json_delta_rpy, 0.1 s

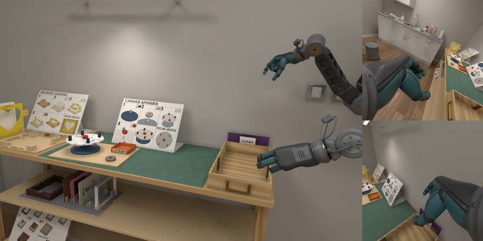R 515 -249 481, 52 6 -85, 50 -83 25, 48, tips 15 3 124, 15 90 125, 6 44 74, -10 40 66. L 493 265 243, 46 -65 -61, -80 -59 3, 45, tips 15 -17 124, 24 -77 125, 6 -77 125, -10 -40 66. Base. Camera 539 1048 533, 29 -93 -23, -95 -31 5

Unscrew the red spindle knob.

{"left": {"position": {"x": 1.2, "y": -6.0, "z": -0.3}, "rotation": {"roll": 1.2, "pitch": -0.1, "yaw": -1.6}}}
